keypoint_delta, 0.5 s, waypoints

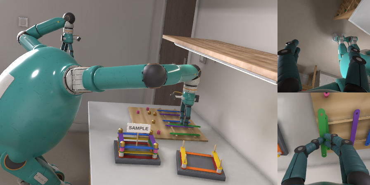R 264 453 1304, 0 100 1, -3 -1 100, 0, tips 0 -9 145, 12 8 147, -12 8 147. L -410 301 1837, 0 100 -1, 57 -1 -82, 126, tips 0 75 145, 12 -74 147, -12 -74 147. Base. Camera 537, 3 25 97, 99 -11 0

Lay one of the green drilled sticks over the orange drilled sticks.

R513481305499499503502499494t500515492i500489495m500489495 L500500500 B500500500
